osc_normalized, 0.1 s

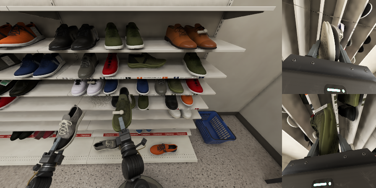R 418 108 906, 93 35 5, 5 1 -100, 55. L 382 506 746, 100 1 9, -9 0 100, 53. Base. Head 0 42. Camera 134 0 1375, 74 0 -67, 0 -100 0

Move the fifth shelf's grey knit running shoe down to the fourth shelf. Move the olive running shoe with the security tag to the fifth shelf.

[0.039, 0.004, -0.003, 0.000, 0.000, 0.000, 0.18, 0.038, -0.002, -0.001, 0.006, -0.005, 0.000, 0.21, 0.000, 0.000, 0.000, 0.000, 0.000]
